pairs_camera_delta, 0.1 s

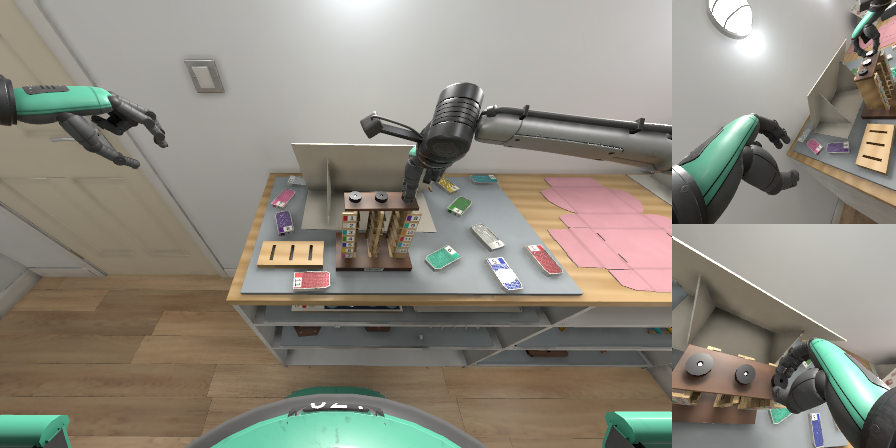R 157 -66 482, -1 68 74, 31 -70 65, 19, tips 15 30 124, 23 63 125, 6 65 125, -10 42 56, -22 42 51. L -341 -131 399, 22 44 87, -61 76 -23, 42, tips 15 -18 125, 24 -76 126, 6 -76 125, -10 -40 66, -21 -39 60. Base. Head 0 45. Camera 541, 0 -68 -74

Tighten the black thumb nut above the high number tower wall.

R: position x=-1 y=+0 z=+0 rotation rx=+0.0 ry=+4.5 rz=+4.8 grip=-15 thumb thumb_x=+1 thumb_y=+10 thumb_z=-3 index index_x=-1 index_y=-4 index_z=-1 middle middle_x=+1 middle_y=-5 middle_z=-2 ring ring_x=+0 ring_y=+2 ring_z=-1 little little_x=+0 little_y=+0 little_z=+0 | L: position x=+0 y=+0 z=+0 grip=+1 thumb thumb_x=+0 thumb_y=+1 thumb_z=+0 middle middle_x=+0 middle_y=+1 middle_z=+0 ring ring_x=+0 ring_y=+0 ring_z=+0 little little_x=+0 little_y=+0 little_z=+0 | base forward=+0 left=+0 turn_left=+0.0
